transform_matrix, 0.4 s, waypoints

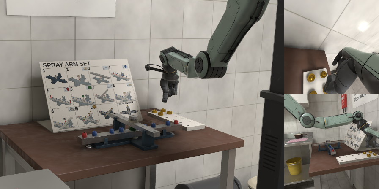R 777 -164 66, 0 0 -100, 75 -66 0, 25, tips 22 26 129, 22 87 130, 8 53 89, -13 48 80. Base. Camera -860 998 487, 83 -52 -19, -53 -85 3
matrix: 0.657 0.754 0.001 0.777 0.754 -0.657 -0.001 -0.164 0.000 0.001 -1.000 0.066; gripper: 0.025; thumb: 0.022 0.026 0.129; index: 0.022 0.087 0.130; middle: 0.008 0.053 0.089; ring: -0.013 0.048 0.080
base: 0.000 0.000 0.000

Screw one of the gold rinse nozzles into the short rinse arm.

matrix: 0.657 0.754 0.001 0.778 0.754 -0.657 -0.001 -0.159 0.000 0.002 -1.000 0.044; gripper: 0.017; thumb: 0.022 0.030 0.129; index: 0.022 0.082 0.130; middle: 0.008 0.052 0.089; ring: -0.013 0.049 0.080
